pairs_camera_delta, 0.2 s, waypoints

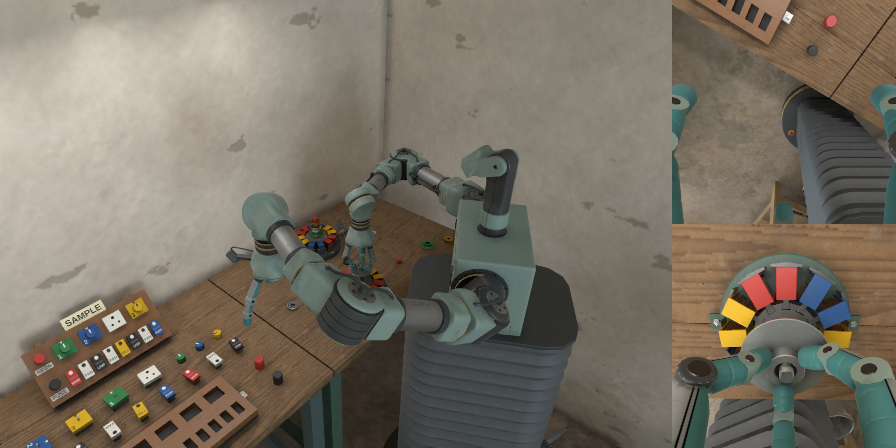R 79 131 1675, 2 84 55, 95 -19 24, 26, tips 0 -19 146, 19 11 146, -19 11 146. L -135 173 1159, 2 83 55, -29 -52 80, 142, tips 0 82 147, 71 -41 147, -71 -41 147. Base. Camera 1159, -2 -84 -55

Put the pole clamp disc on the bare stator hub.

R: position x=+1 y=+6 z=+4 rotation rx=+0.0 ry=+0.0 rz=+0.1 grip=-14 thumb thumb_x=+0 thumb_y=+10 thumb_z=-5 index index_x=-13 index_y=-7 index_z=-7 middle middle_x=+15 middle_y=-7 middle_z=-7 | base forward=+0 left=+0 turn_left=+0.0
